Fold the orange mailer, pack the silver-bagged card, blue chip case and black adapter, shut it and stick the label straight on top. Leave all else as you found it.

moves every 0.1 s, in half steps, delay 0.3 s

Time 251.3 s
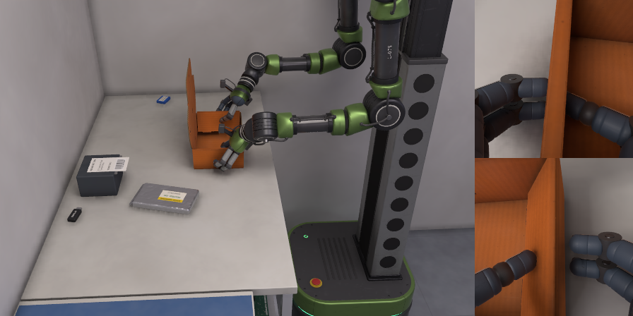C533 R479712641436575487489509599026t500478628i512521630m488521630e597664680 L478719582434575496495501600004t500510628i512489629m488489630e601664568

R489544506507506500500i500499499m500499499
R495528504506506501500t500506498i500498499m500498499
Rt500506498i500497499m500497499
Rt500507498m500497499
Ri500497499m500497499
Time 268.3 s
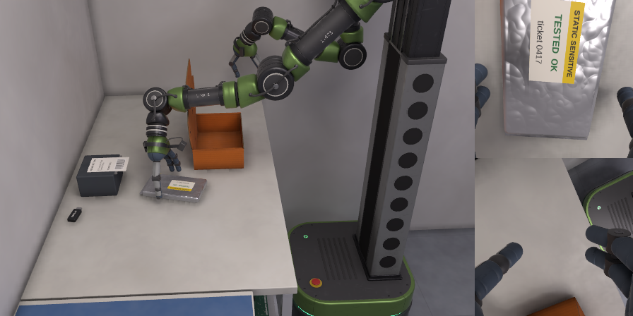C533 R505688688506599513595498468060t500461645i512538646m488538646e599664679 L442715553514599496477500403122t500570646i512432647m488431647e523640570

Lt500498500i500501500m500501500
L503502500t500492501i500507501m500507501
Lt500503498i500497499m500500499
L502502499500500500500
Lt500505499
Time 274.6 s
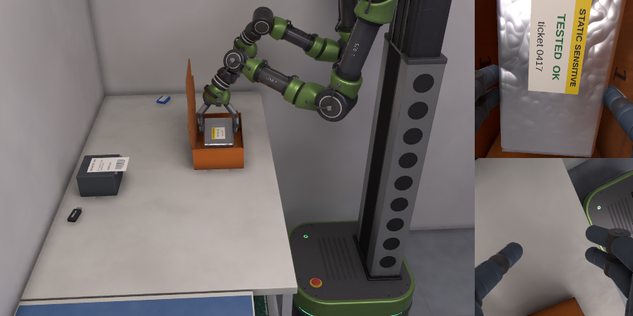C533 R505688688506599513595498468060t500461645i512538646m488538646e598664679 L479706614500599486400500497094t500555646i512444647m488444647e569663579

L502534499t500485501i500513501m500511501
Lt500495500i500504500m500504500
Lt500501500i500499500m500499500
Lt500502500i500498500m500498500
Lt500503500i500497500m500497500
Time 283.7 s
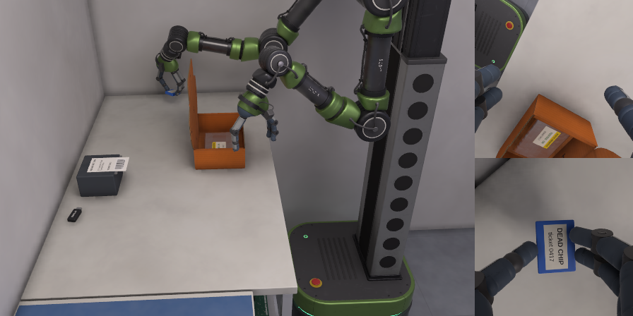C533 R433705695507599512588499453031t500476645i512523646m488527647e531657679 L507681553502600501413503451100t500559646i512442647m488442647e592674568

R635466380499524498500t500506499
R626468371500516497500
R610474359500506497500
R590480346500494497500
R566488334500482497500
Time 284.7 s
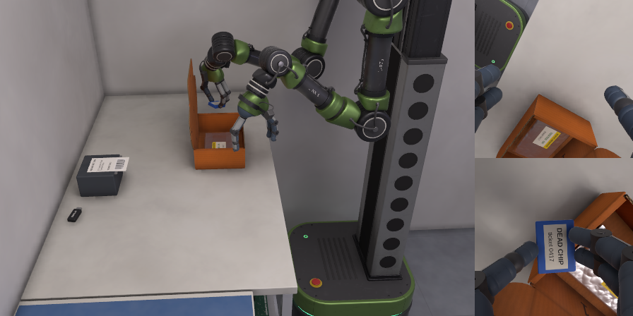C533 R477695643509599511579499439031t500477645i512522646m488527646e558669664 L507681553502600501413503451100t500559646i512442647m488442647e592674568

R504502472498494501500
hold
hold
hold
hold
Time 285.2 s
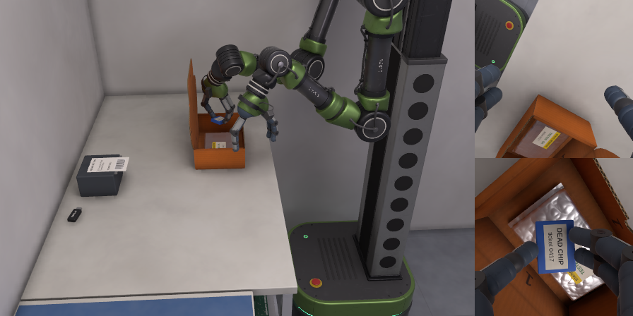C533 R480697620508599512588498452031t500477645i512522646m488527646e556667656 L507681553502600501413503451100t500559646i512442647m488442647e592674568

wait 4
R500524503
R500550503499498498500
R502568503
R502568503
R502558503i500494498
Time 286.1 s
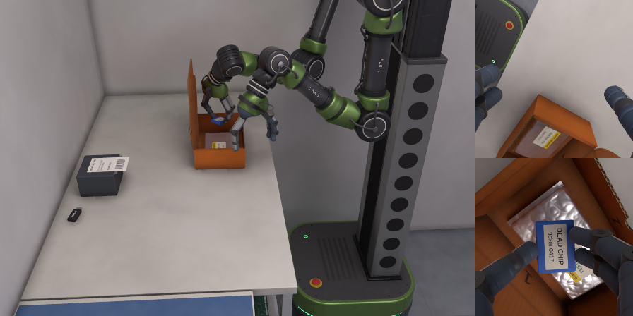C533 R480697620508599512588499452031t500477645i512522646m488527646e556667656 L507681553502600501413503451100t500559646i512442647m488442647e592674568

R501548502
R503536500
R503526500t500505499i500496499m500495499
R503516500t500502500i500499500m500498500
Rt500498500i500502500m500503500
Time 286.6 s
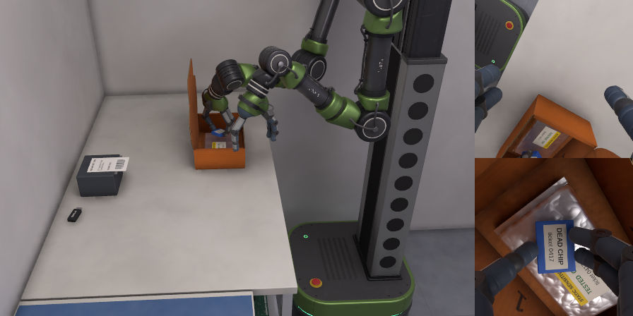C533 R479710620509599511588498453031t500476645i512522646m488526646e558668658 L507681553502600501413503451100t500559646i512442647m488442647e592674568

Rt500496500i500503500m500504500
Rt500495500i500505500m500505500
Rt500495500i500506501m500506500
Rt500492500i500512502m500505500
Rt500493501i500514503
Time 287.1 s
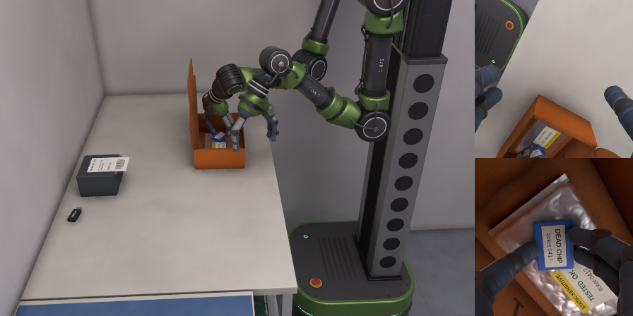C533 R479712620508599511588498453031t500476645i512522645m488527646e558668658 L507681553502600501413503451100t500559646i512442647m488442647e592674568

Ri500513503
Ri500508501
Ri500499500m500500501
Ri500496500
hold
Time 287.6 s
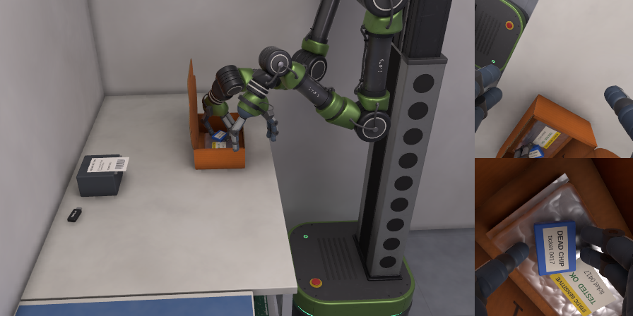C533 R480713620509599511588498453050t500467645i512535647m488533646e558668658 L507681553502600501413503451100t500559646i512442647m488442647e592674568

Ri500497500
hold
hold
R501470502 L496504481513464508500
R501442502 L490510460528426517500
R501420502 L484514442538396524500
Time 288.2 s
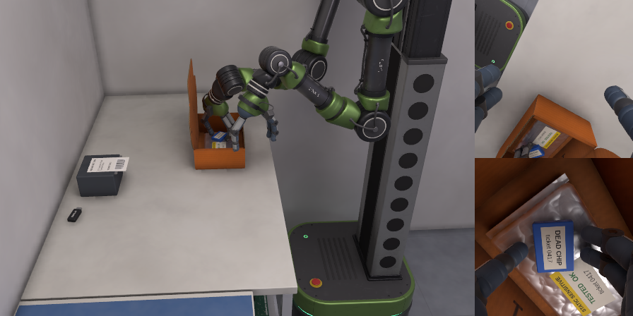C533 R480713620509599511588498453050t500466646i512533647m488533647e558668658 L507681553502600501413503451100t500559646i512442647m488442647e592674568

R502416503496504501500t500496500i500504500m500504500 L484516435541386529500
R504428515477522499500t500492500i500508500m500508500 L484518432543382531500
R506444528454542499500 L483518430544382532500
R507456540435560496500 L482518432543382535500
R510462547426568495500 L482518432542384536500
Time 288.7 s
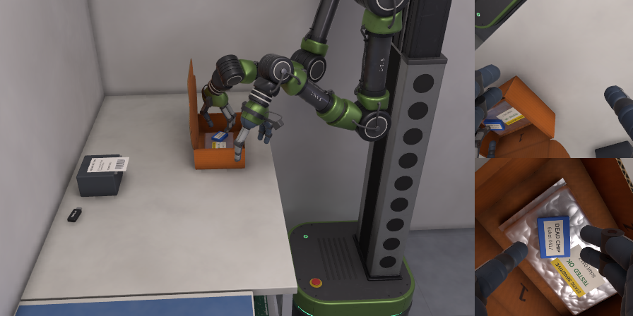C533 R480703620508599511588498453051t500465646i512534647m488533647e557667658 L505683546488598516442507419100t500559646i512442647m488442647e592674569

R511462552425572493500 L482520432542384536500
R514462552426574490500 L482520429540384537500
R515460551426574488500 L481520427541386539500
R517462552425576483500 L481520424541386539500
R518462554427576479500 L481520424543386541500
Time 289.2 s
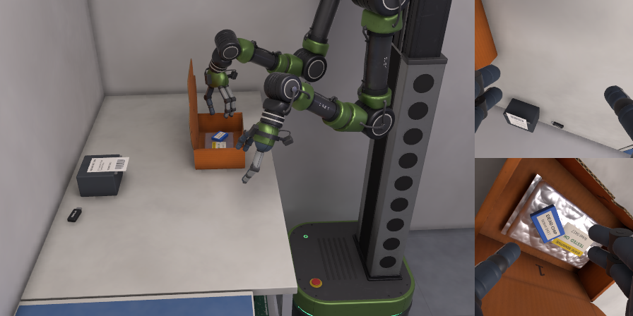C533 R481694626506595469566472430065t500458646i512541647m488540647e560670666 L500686532450584520513530406100t500559646i512442647m488442647e595673571

R518462554427578475500 L480520423541386542500
R521462555427578472500 L480520423542388543500
R521462555426578468500 L480520423541388545500
R523462555425578463500 L480520423542388543500
R522462553425578459500 L480518423542388543500
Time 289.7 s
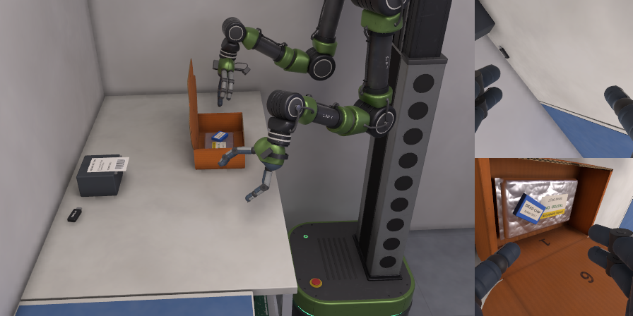C533 R483686635487568427522430431065t500458646i512541647m488541647e571673676 L495690517424565491560563450100t500559646i512442647m488442647e596673573

R523462555423576457500 L480518423543388545500
R523462555421574454500 L480516423543388545500
R523460555419570451500 L480516423545388547500
R524462552419564451500 L481514424545388547500
R519472538440546462500 L482514426546390545500
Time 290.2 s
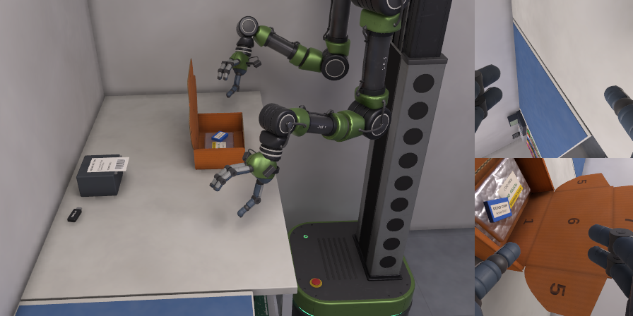C533 R486678646456533417474406476065t500458646i512541647m488541647e586674678 L490694501430551449549585517100t500559646i512442647m488442647e591674570

L481512427548390544500
L482510429548390544500
L482510429549390543500
L483510430549390543500
L484506432551392545500
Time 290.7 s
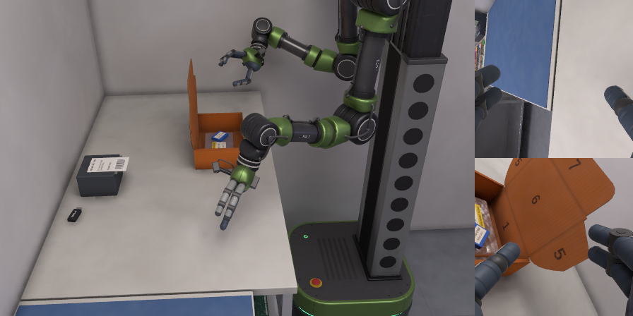C533 R489671655431513428450420533065t500458646i512541647m488541647e597673673 L487697485464554424490579560100t500559646i512442647m488442647e579673562

L486506434551392545500
L488504434552392543500
L488504434554394542500
L490504436553394541500
L490504436554396539500
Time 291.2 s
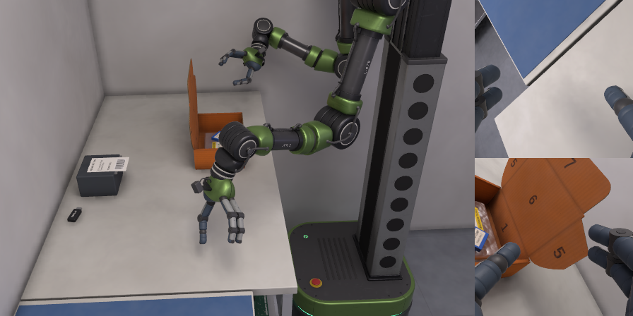C533 R489671655431513429449421536065t500458646i512541647m488541647e598673673 L484700471501574433426546550100t500559646i512442647m488442647e563669550

L491502437555396541500
L494502438555396541500
L494502442553402538500
L496500458539428529500
hold
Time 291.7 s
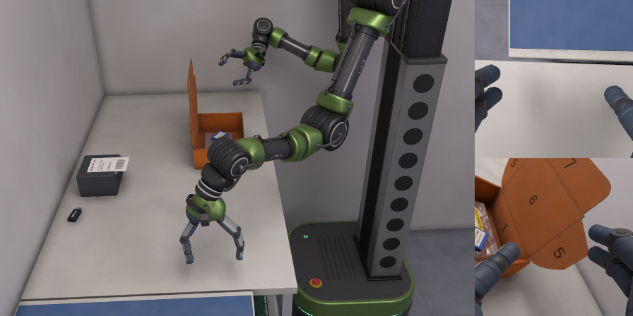C533 R489671655431513429449421535065t500458646i512541647m488541647e598673673 L481702458514595472401513494100t500559646i512442647m488442647e553660534

hold
hold
hold
L503496500500500500500
L503498500
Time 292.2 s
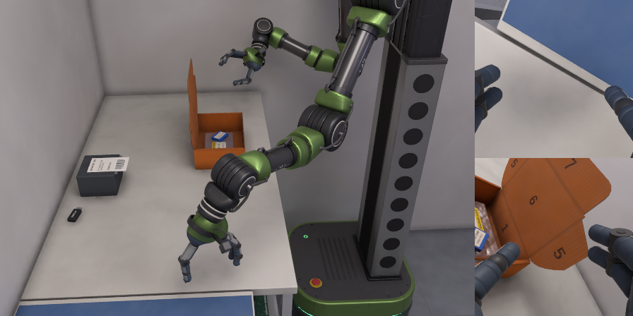C533 R489671655431513429449421535065t500458646i512541647m488541647e598673673 L480703451502600501412502452100t500559646i512442647m488442647e550655525

B500503493
B499509482
B498516468
B498522456
B498527445
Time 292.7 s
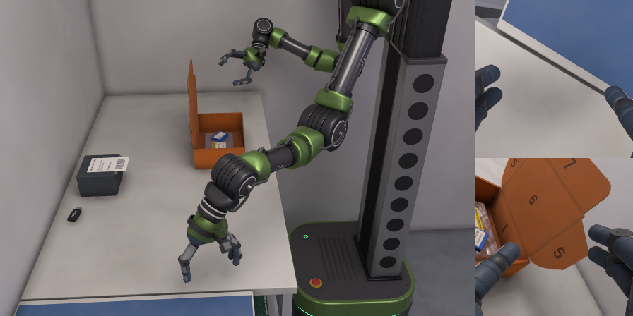C533 R490671656430513429450421536065t500458646i512541647m488541647e598673673 L479702451502600501412502452100t500559646i512442647m488442647e550655524

B498531436
B497534429
B497536425
B498537424
B498537425
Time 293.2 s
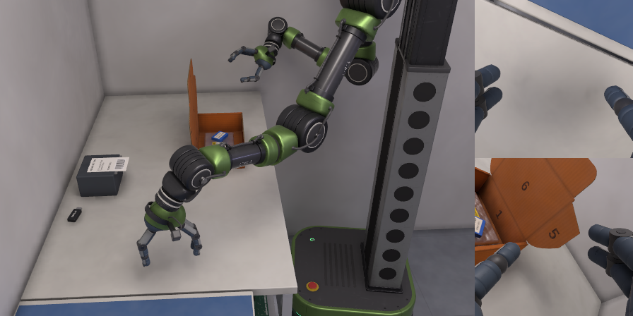C533 R498671663419513443457421544065t500458646i512541647m488541647e608673661 L452702464502600501405502468100t500559646i512442647m488442647e534655523

B498535428
B498532434
B498528442
B498523452
B498518463
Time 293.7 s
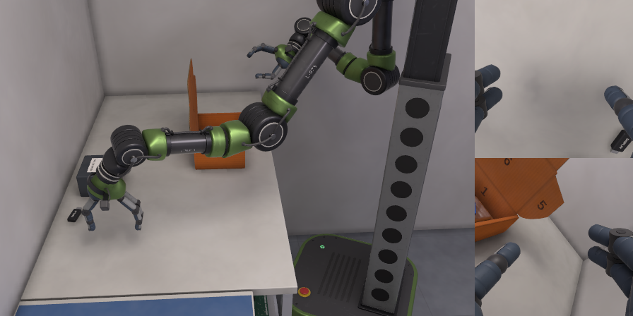C533 R513671671406513467470421554065t500458646i512541647m488541647e618673640 L415703492502600500400502496100t500559646i512442647m488442647e510655527

B499511476
B499505489
R504498502
hold
hold
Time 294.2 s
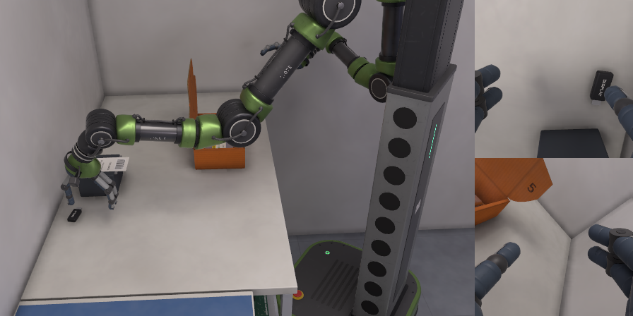C533 R523671675402513483480421558065t500458646i512541647m488541647e622673626 L397703514502600499401502512100t500559646i512442647m488442647e497655533

hold
hold
L468496524
L440494547
L439494548
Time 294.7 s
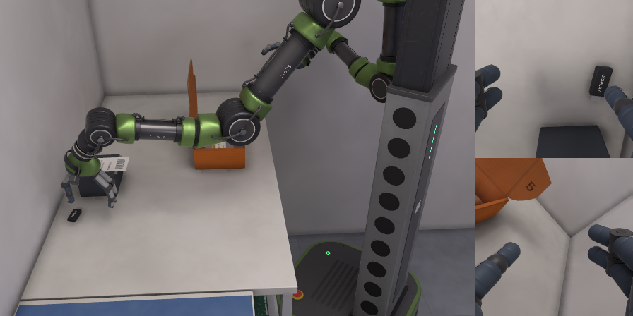C533 R524671675402513483480421558065t500458646i512541647m488541647e622673626 L397702515502600499401502513100t500559646i512442647m488442647e496655533

hold
hold
hold
hold
L503496500
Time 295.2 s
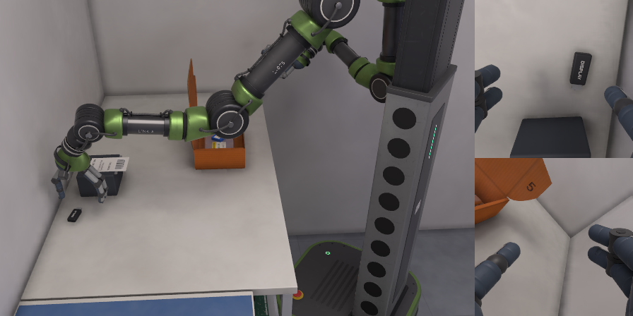C533 R524671675402513483480421558065t500458646i512541647m488541647e622673626 L388702521503600499401503513100t500559646i512442647m488442647e489649535

hold
hold
L502496503
hold
L504496502
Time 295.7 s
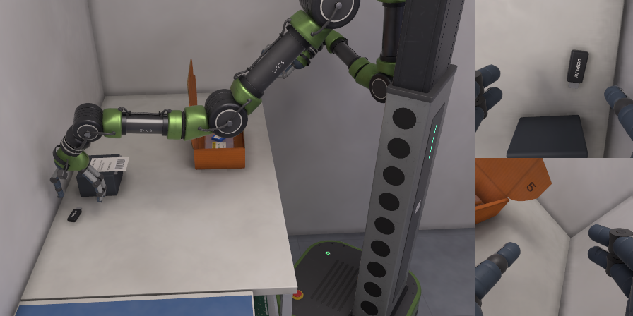C533 R524671675402513483480421558065t500458646i512541647m488541647e622673626 L388702521502600500401502513100t500559646i512442647m488442647e489649535

hold
L504498502
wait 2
L503530500500502500500
L503560500500504500500
L503580500
L503578500
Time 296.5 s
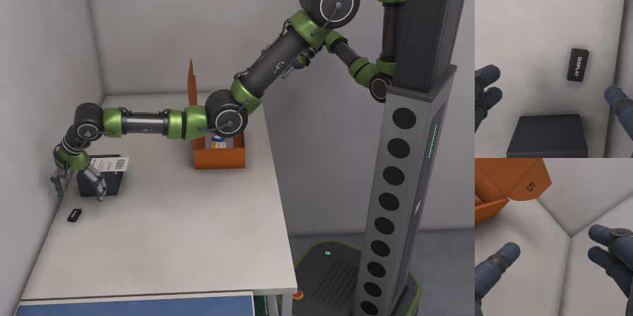C533 R524671675402513483480421558065t500458646i512541647m488541647e622673626 L388702522502600500401502513100t500559646i512442647m488442647e489649535

L504564499
L506548501
L506530501
hold
hold
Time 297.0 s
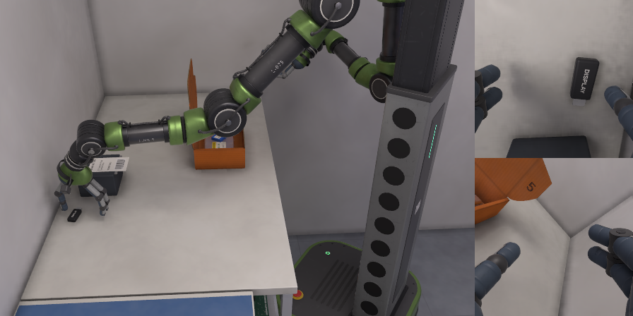C533 R524671675402513483480421558065t500458646i512541647m488541647e622673626 L388715521503600500401503514100t500559646i512442647m488442647e488648535

hold
hold
Lt500492500i500508500m500509500
Lt500489500i500511500m500512500
Lt500488500i500512500m500512500
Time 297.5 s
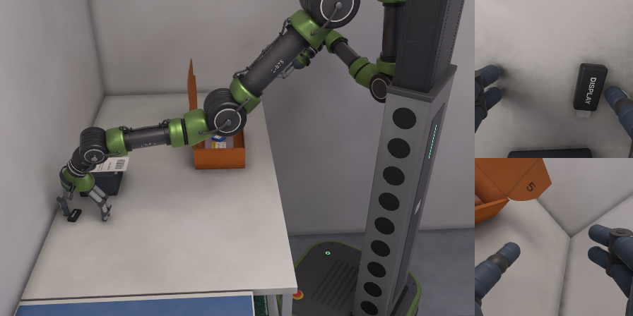C533 R524671675402513483480421558065t500458646i512541647m488541647e622672626 L388719522502600500401502514100t500559646i512442647m488442647e488648535

Lt500488500i500512500m500512500
Lt500488500i500512500m500512500
Lt500488500i500512500m500512500
Lt500488500i500512500m500512500
Lt500488500i500505500m500505500
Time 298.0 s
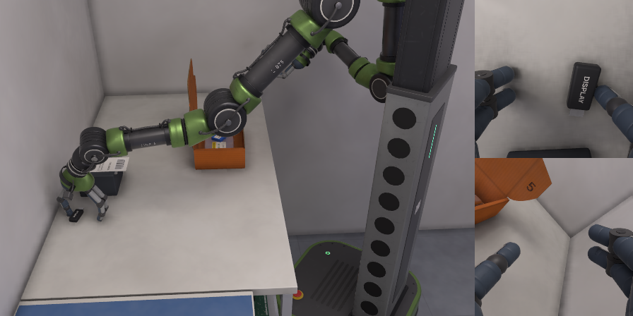C533 R524671675402513483480421558065t500458646i512541647m488541647e622673626 L388719522502600500401502514073t500547645i512457647m488457647e488648535

Lt500495500i500505500m500505500
Lt500495500i500503500
Lt500498500
Lt500494499i500505499m500504499
Lt500490498i500507498m500507498
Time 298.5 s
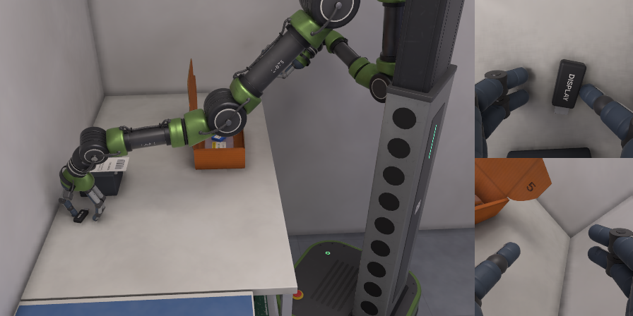C533 R524671675402513483480421558065t500458646i512541647m488541647e622673626 L388719522502600500401502514048t500534645i512468647m488469647e488648535

Li500507499m500507499
hold
Lt500495500i500505500m500505500
Lt500495499i500505499m500505499
Lt500495499i500505499
